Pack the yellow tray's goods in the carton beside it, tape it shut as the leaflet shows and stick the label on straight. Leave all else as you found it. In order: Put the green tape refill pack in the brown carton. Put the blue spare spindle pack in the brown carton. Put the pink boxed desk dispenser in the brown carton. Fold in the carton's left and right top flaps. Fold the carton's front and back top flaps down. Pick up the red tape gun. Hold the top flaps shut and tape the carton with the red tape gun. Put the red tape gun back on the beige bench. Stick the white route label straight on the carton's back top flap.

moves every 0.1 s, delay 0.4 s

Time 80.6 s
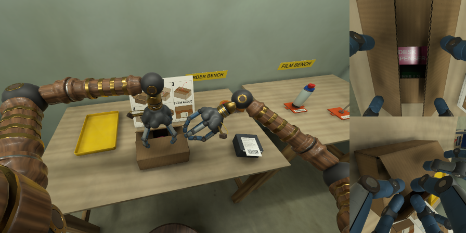C545 R516634360426566486444452567021t500480679i520500679m500520679r477499680e638614297 L476635361500600501417500556144t500582679i582500679m500419679r412500679e374570341 E509545

R529490516484521490500t500495500i505500500m500505500r496500500 L460478496502500489500i496500499m500505500r511500500
R531494517484522489500t500495500i505500500m500505500r495500500 L455485496502500487500t500498500i496500500m500505500r505500500e451526443
R532497518483523488500i506500500m500506500r494500500 L451489496502500486500t500493500i496500500m500505500r505500500e454534436
R534498520483525488500t500491500i510500500m500510500r490500500 L449491495502500485500t500492500i495500500m500505500r506500500e461541432
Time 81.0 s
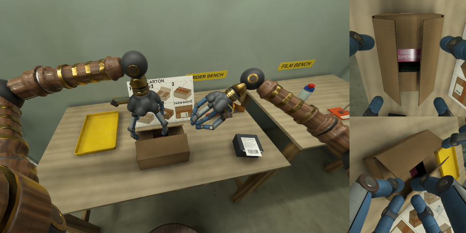C545 R525620364434574488459478589027t500476679i523500679m500523679r477500679e643595301 L465618359507600503418505556140t500579679i581500679m500420679r417500679e360565330 E509545

R535497520484526488500t500491500i510500500m500510500r490500500 L448492495502500484500t500492500i490500500m500505500r511500500e471543432
R535496519485527488500m500508500 L449492496502500484500t500497500i490500500m500505500r505500500e480542435
R535497520486527489500 L450492495502499485500t500496500i489500500m500510500r508500500e488541441
R536498520487527489500 L450492495502499485500t500495500i495500500m500505500r505500500e495538448
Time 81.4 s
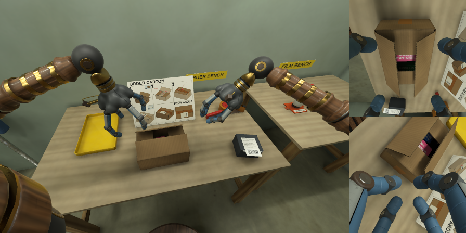C545 R540618373443582490494508600039t500470679i529500679m500529679r471500679e646581302 L444612358529595506421520557128t500573679i576500679m500426679r425500679e341579301 E509545

R536498520488528488500 L456493496502500487500i495500500m500505500r505500500e500531461
R535497520489529488500 L467495496502500490500t500495500i495500500m500505500r505500500e502521474
R535497520491529489500 L482497498501500495500t500495500r505500500
R535497519492530489500e493475505 L494498499500500499500m500505500
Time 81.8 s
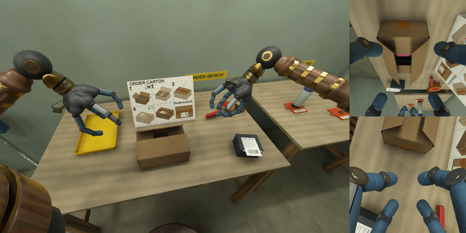C545 R556618383454589492537527589054t500463679i537500679m500537679r463500679e647567302 L422608356552585510428537558114t500567679i564500679m500434679r434500679e334598273 E509545

R536497519492530489500e492476505 L501499499t500496499i495500499m500505499r505500499
R536497519493530490500e490477507 Lt500499500i499500500m500502500r501500500
R535497519494531490500
R534497519495531490500 Li502500500
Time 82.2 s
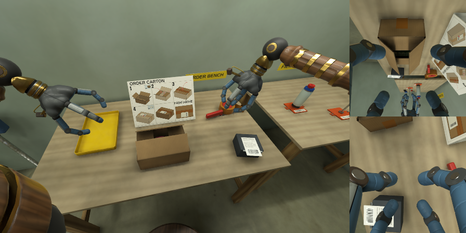C545 R572617393467594495576530557054t500463679i537500679m500537679r463500679e645555304 L413607356560579512432544559103t500561679i560500679m500438679r439500679e335605265 E509545

R534497519497531490500
R535497520498531490500e487485509
R535497520498531490500e484486512
R534497519499531491500e484489513
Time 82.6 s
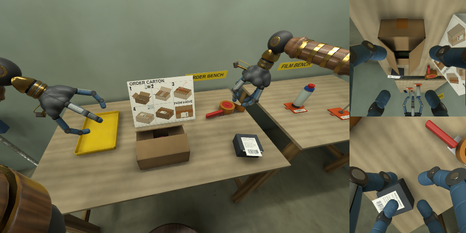C545 R588616402480598497597520512054t500463679i537500679m500537679r463500679e641547306 L413607356560579511432543559100t500560679i559500679m500440679r440500679e335604265 E509545

R529498516500527492500
R523498512500520493500
R514499507500512496500
R506500502500505498500
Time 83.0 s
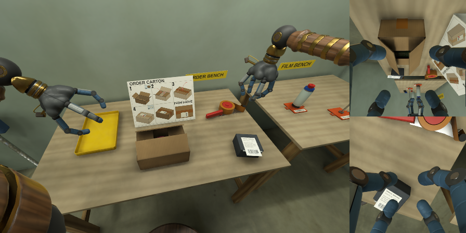C545 R604615411493600500593506464054t500463679i537500679m500537679r463500679e635541310 L413607356560579511432543559100t500560679i560500679m500440679r440500679e335604265 E509545

hold
hold
hold
B500500506
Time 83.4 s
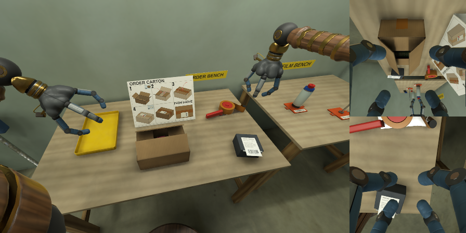C545 R611615415500600500583500445054t500463679i537500679m500537679r463500679e632540312 L413607355560579511432543559100t500560679i560500679m500440679r440500679e335604265 E509545

B501500521
B501500539
B501500550
B502501550
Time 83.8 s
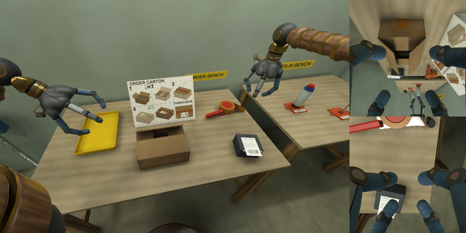C545 R611615415500600500584500445054t500463679i537500679m500537679r463500679e632540312 L413607356560579511432543559100t500560679i560500679m500440679r440500679e335604265 E509545

B502501542
B501500526
R503500498
hold
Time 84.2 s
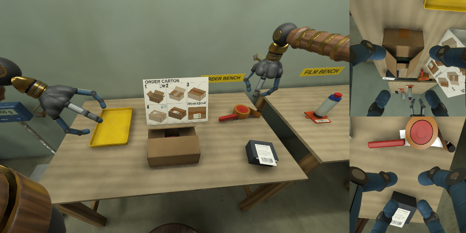C545 R611615415500600500584500445054t500463679i537500679m500537679r463500679e634540309 L412607355560579511432543559100t500560679i560500679m500440679r440500679e336604268 E509545

hold
hold
hold
R499521499
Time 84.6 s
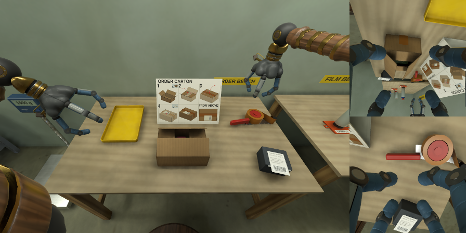C545 R611615415500600500584500445054t500463679i537500679m500537679r463500679e632540312 L413607355560579512432543559100t500560679i560500679m500440679r440500679e335604265 E509545

R500543499
R500552500e501528507
R500550500e499525507
R498549500e498525506 L501499498
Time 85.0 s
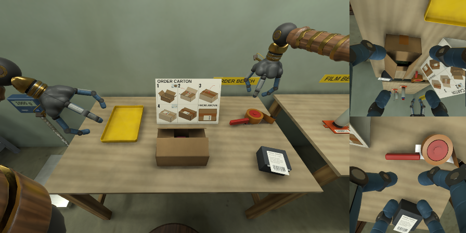C545 R611618415500600500584500445054t500463679i537500679m500537679r463500679e633542313 L413607356560579511432543559100t500560679i560500679m500440679r440500679e335605265 E509545

R498545499501499500500
R499527499
L501499499
hold
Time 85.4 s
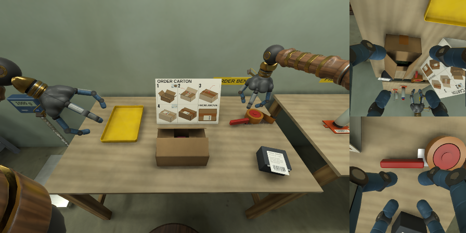C545 R610641416500600499584500445054t500463679i537500679m500537679r463500679e633553315 L413607355560579511432543559100t500560679i560500679m500440679r440500679e335604265 E509545

hold
hold
R501500499
R502500499
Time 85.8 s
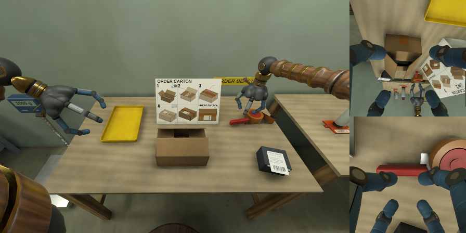C545 R609648416500600500584500446054t500463679i537500679m500537679r463500679e633557316 L413607355560579511432543559100t500560679i560500679m500440679r440500679e335604265 E509545

R502500499
hold
hold
R501508499
R501517498
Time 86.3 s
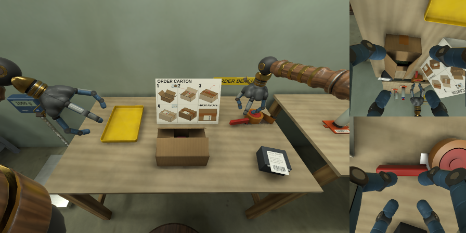C545 R610648416500600500584500446054t500463679i537500679m500537679r463500679e633557316 L413607355560579511432543559100t500560679i560500679m500440679r440500679e335604265 E509545

R500527498
R500533499e495520506
R499535499e494520506
R500531498e495518505
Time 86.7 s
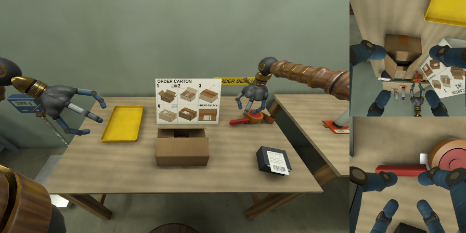C545 R610651416500600500584500446054t500463679i537500679m500537679r463500679e633560316 L413607356560579511432543559100t500560679i560500679m500440679r440500679e335604265 E509545

R500526498e495516504
R500520499
R500516498
R501511498
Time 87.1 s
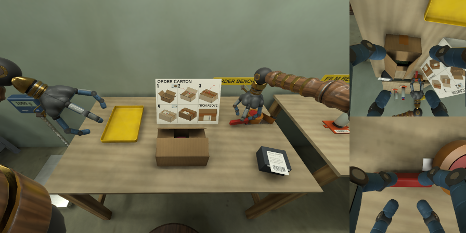C545 R609666416500600500584500446054t500463679i537500679m500537679r463500679e632568317 L413607355560579511432543559100t500560679i560500679m500440679r440500679e335605265 E509545

R501505499
hold
R501499499
Rt500503500i497500500m500497500r503500500
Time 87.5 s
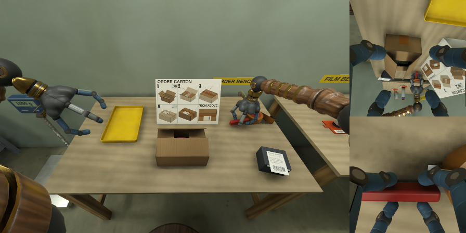C545 R609675416500600500584500446054t500463679i537500679m500537679r463500679e631573318 L413608355560579511432543559100t500560679i560500679m500440679r440500679e335605265 E509545

Rt500506500i494500500m500495500r506500500
hold
Rt500506500i494500500m500495500r506500500
Rt500505500i494500500m500495500r506500500
Rt500505500i494500500m500495500r506500500
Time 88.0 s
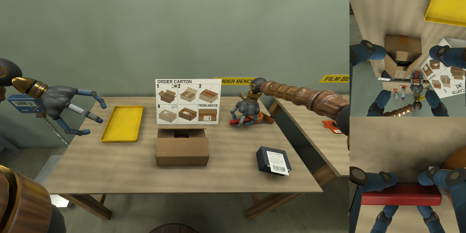C545 R609676416500600500584500446052t500465679i536500679m500536679r464500679e631573318 L413607355560579511432543559100t500560679i560500679m500440679r440500679e335605265 E509545

Rt500506500i494500500m500495500r506500500
Rt500501499i494500499m500495499r501500499
Rt500506497i490500495m500491496r510500495
Rt500518490i475501485m500475486r527499485
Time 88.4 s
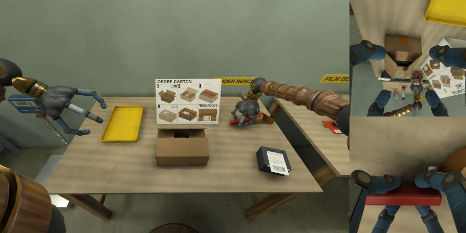C545 R609676416500600500584500446039t500472679i528500679m500530679r471500679e631573318 L413607355560579511432543559100t500560679i560500679m500440679r440500679e335605265 E509545

Rt500528483i463501474m501462475r540499474
Rt500529481i462502472m503461472r541497471
Ri466505475m506464474r540494471
Rt500525484i469508478m507465476r537491473
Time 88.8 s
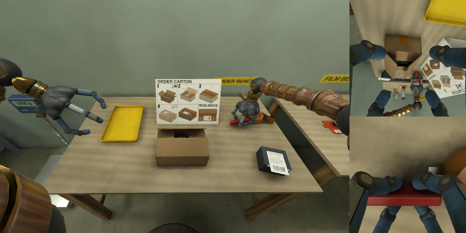C545 R609676416500600500584500446031t500475678i523498678m498526678r475502678e631573318 L413607355560579511432543559100t500560679i560500679m500440679r440500679e335605265 E509545

Ri469509478r537490473
Ri469510478r537489473
hold
Ri469511478m508466476r537487473
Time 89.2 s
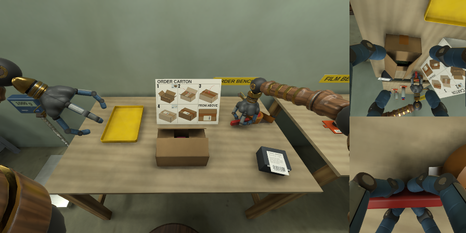C545 R609676416500600500584500446024t500479677i518495675m496522676r478506677e631573318 L413607355560579511432543559100t500560679i560500679m500440679r440500679e335605265 E509545

hold
Ri469513478r537485473
R501498499
Rt499525483i469514478m509465475r537484472
hold
R500498498t499525483i469516477r537482472
hold
R501496499t499525484i469517478m510465476r537481472
R501492499t499525483m510465475r537480471
R501486499t499526483i469518477r537479471
R500481498t499526483i469519477
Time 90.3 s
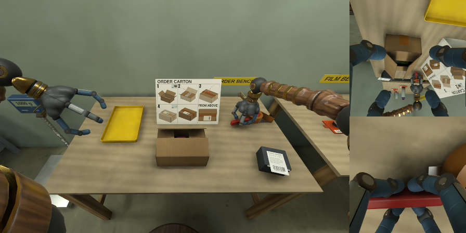C545 R609676415500600500584500446024t500478677i518495675m496522676r478505677e631573318 L413607355560579511432543559100t500560679i560500679m500440679r440500679e335605265 E509545

R500474498t499525483r537478471e500485500 Le500501503
R500466499t499525483i468519476m511465474r537477471e499479501
R501464499501495499500t498525483i468520476r537476471
R501469497501487499500t498525484i468521476m512464474
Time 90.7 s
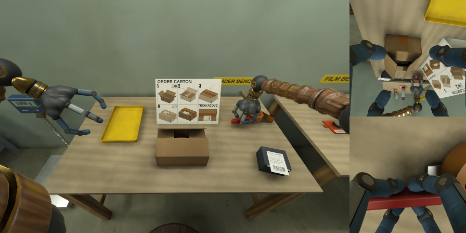C545 R609671415499600500584500446024t500479677i519496676m496522676r478505677e632570317 L413607355560579511432543559100t500560679i560500679m500440679r440500679e335605265 E509545

R502475495502481498500t498525484
R503479493503476498500t498525484i468522476
R503479492503473499500t498525484m513464474e509489490
R504479490503473498500t498525483i468523475e509487490
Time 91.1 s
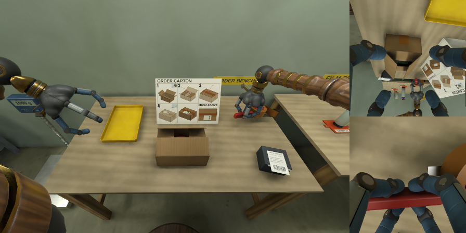C545 R609656415499600500589501454024t500479676i519496676m496522676r478505676e634561315 L413606355560579511432543559100t500560679i560500679m500440679r440500679e335604265 E509545

R503478487503473498500t498525484m513464473e511488487
R505478484504473498500t498525484e514489484
R506477482505473497500t498525484m514464473e516487480
R506477479505472497500t498525484r537475471e517487477
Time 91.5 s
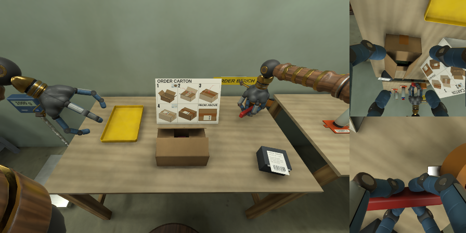C545 R610648412500600504600500492024t500479676i519496676m496523677r478505676e638556310 L413607355560579511432543559100t500560679i560500679m500440679r440500679e335605265 E509545

R507477477505472497500t498525484e518488474
R507476477505473497500t498525484m515463473e517488473
R505475477505473497500t498525484e516488472
R504475478506473497500t498525484m515463472e516491471
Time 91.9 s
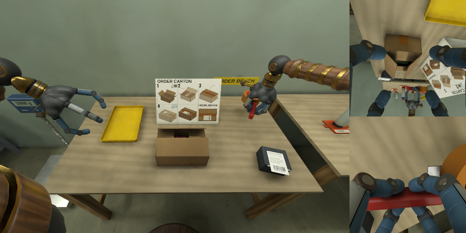C545 R613639405501600509594496535024t500479676i519496676m497523677r478506676e646550300 L413607355560579511432543559100t500560679i560500679m500440679r440500679e335605265 E509545

R504475478507474496500t498525484e515492471
R503476478507474496500t498525484e513491471
R499475480507473495500t497525484m516463472e511491473
R496475483507473495500t497525484e509493476
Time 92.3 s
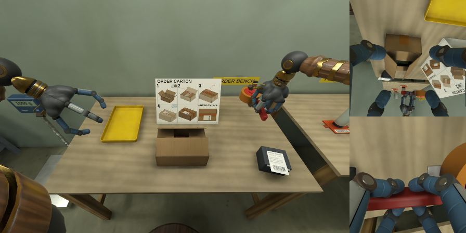C545 R615628395500599516571488570024t500479676i519496676m497523677r478506676e654545287 L413607356560579511432543559100t500560679i560500679m500440679r440500679e335605265 E509545

R492476486507474494500t497525484e507494480
R489476488507475494500t497525484e505494483
R485476490508475494500t497525484m516463472e504494485
R482476493508474493500t497525484e503496488
